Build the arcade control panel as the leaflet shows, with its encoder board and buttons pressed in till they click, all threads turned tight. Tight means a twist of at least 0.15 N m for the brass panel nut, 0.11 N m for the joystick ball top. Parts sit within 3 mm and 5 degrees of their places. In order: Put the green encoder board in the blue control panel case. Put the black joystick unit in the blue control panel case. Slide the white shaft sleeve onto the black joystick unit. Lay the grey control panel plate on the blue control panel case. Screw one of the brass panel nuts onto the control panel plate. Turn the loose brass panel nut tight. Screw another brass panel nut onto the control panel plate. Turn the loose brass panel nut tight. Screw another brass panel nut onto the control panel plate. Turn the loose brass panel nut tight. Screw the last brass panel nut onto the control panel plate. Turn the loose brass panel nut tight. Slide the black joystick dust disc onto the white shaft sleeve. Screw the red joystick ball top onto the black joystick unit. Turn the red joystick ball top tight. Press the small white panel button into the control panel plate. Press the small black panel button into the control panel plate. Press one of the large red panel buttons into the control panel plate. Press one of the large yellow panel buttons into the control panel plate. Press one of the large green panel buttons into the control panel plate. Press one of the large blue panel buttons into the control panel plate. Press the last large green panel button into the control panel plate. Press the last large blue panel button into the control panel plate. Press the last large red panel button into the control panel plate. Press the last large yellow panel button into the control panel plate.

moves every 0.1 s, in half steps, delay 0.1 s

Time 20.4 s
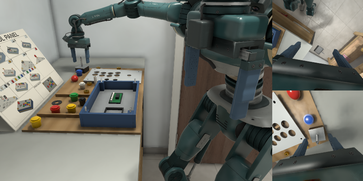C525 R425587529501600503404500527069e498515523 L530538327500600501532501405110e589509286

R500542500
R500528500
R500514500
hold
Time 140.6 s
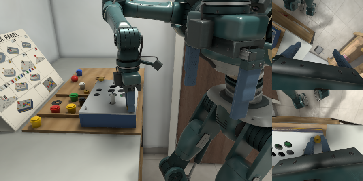C525 R495583393500600500502500400023e479509465 L530538327500600501532501405110e588509286

R500502500502606501500
R500502500502606501500
R500502500503604499500e502490496
R500502500503604499500
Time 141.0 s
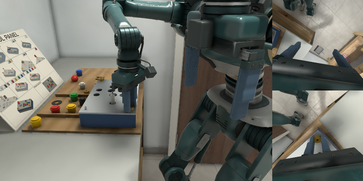C525 R495583393500600500431500428023e479508465 L530538327500600501532501405110e588509286

R501502498503604499500
R501502498501604498500
R501502498500604500500
R501502498500604500500
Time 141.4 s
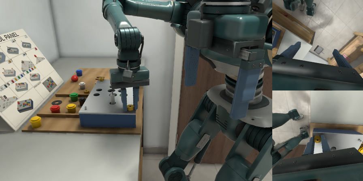C525 R495583393500600500400500496023e480507464 L530538327500600501532501405110e588509286

R501502498500606500500
R499502497500606500500e503488495
R498502499501604498500
R498502499503604499500
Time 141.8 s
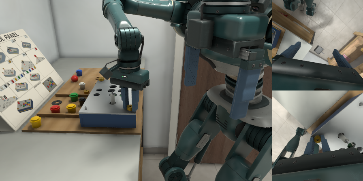C525 R495583393500600500426500568023e480505464 L530538327500600501532501405110e588509286

R498502499502606501500
R498502499502606501500
R498502499502604501500
R498502499502604501500
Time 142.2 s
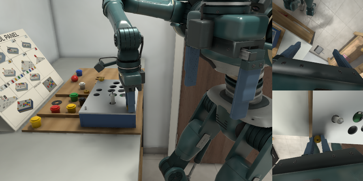C525 R495583393501600500495500600023e480504464 L530538327500600501532501405110e588509286

R498502499502606501500
R498502499502604501500e504486491
R500502500503604499500
R500502500503582499510
